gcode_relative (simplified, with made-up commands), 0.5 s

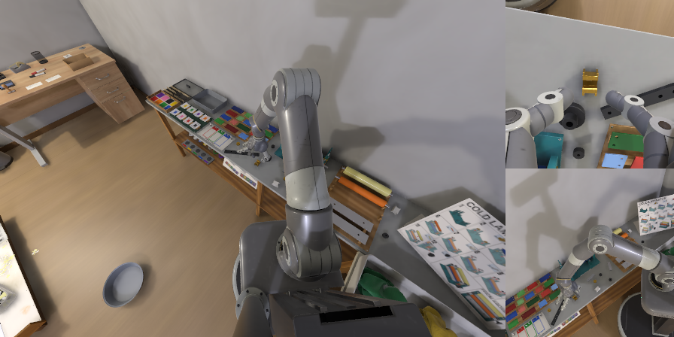R 617 68 65, 0 0 -100, 61 79 0, 40, tips 0 -32 176, 30 124 158, 0 31 178, -30 124 157. Base. Camera 9 151 897, 54 -4 -84, -8 -100 0

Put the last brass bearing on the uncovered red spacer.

G91 G1 X-0.6 Y0.2 Z-39.5
